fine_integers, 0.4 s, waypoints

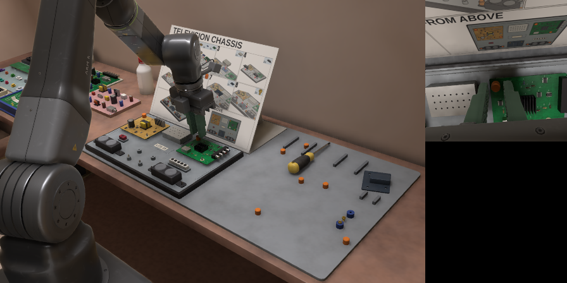R 577 173 759, 10 0 -99, 0 -100 0, 19. Base. Camera -167 -620 1355, 61 61 -50, 68 -73 -7
57732,17284,75933,-31344,50,-1587,1897,0,0,0

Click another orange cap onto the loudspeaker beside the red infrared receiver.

58611,11055,78825,-31223,-2068,-1906,2397,-12,5,-1
